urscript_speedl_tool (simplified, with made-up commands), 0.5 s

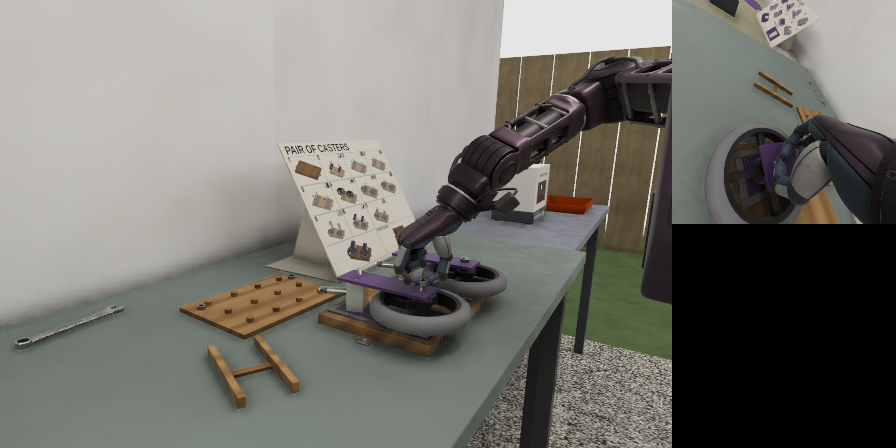R 125 226 641, 1 100 0, -99 0 -12, 3, tips 15 27 91, 16 48 91, 5 38 53, -9 36 47, -18 35 43. Base. Camera 307, 0 21 98, 100 -1 0

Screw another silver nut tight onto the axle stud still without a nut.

speedl(in_tool([-0.002, -0.004, 0.000, 0.01, 0.01, 1.59]), a=5)
rq_move(255)
set_thumb([0.000, 0.000, 0.000])
set_index([0.000, 0.000, 0.000])
set_middle([0.000, 0.000, 0.000])
set_ring([0.000, 0.000, 0.000])
set_little([0.000, 0.000, 0.000])
set_base([0.000, 0.000, 0.000])
